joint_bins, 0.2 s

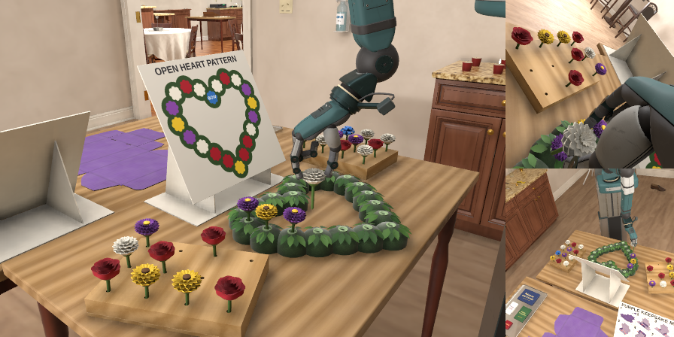R joints -11 68 125 -50 0, 452 92 182, 1 0 -100, 98 19 1, 27, tips 15 16 124, 15 72 126, 6 43 66. Torso joints 966. Camera 490 875 506, 9 -92 -38, -100 -9 -1

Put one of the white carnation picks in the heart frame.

132 147 122 114 128 33 128 128 128 128 128 128 128 128 128 128
